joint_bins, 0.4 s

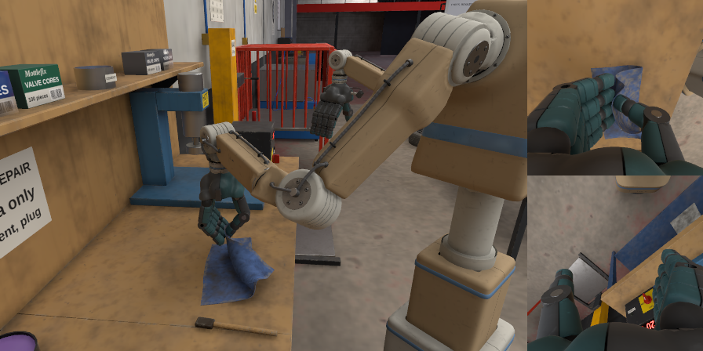R joints 54 15 60 17 -113 -81, 663 -241 228, 0 0 -100, 0 100 0, 156, tips 0 -96 181, 43 93 184, 14 93 184, -14 93 184, -43 93 184. L joints 15 36 89 38 -104 53, 472 437 85, -2 -2 -100, -66 -75 3, 0, tips 0 9 176, 43 -12 182, 14 -12 182, -14 -12 182, -43 -12 182. Torso joints 703. Camera -265 893 596, 72 -58 -38, -63 -78 -1

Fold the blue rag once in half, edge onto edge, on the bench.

128 128 128 128 128 128 255 128 128 128 128 128 128 128 128 128 128 128 128 128 128 128 133 129 115 132 132 122 0 128 128 128 128 128 128 128 128 128 128 128 128 128 129 128 128
